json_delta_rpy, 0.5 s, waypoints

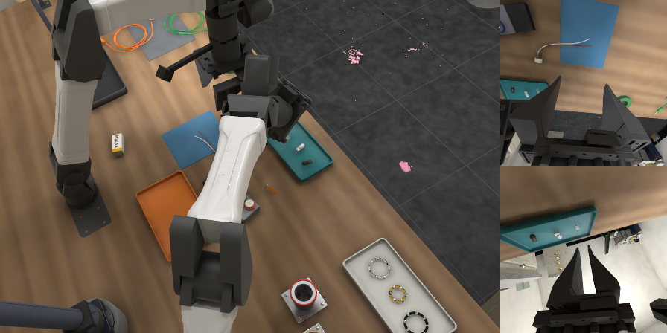R 494 166 59, 62 31 -72, -25 95 20, 16. L 398 295 107, -7 1 -100, 6 100 0, 75. Camera 225 -341 796, 18 52 -83, 86 -49 -12

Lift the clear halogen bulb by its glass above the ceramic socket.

{"right": {"position": {"x": -1.9, "y": -1.0, "z": -32.0}, "rotation": {"roll": -5.8, "pitch": -0.6, "yaw": 2.0}}}
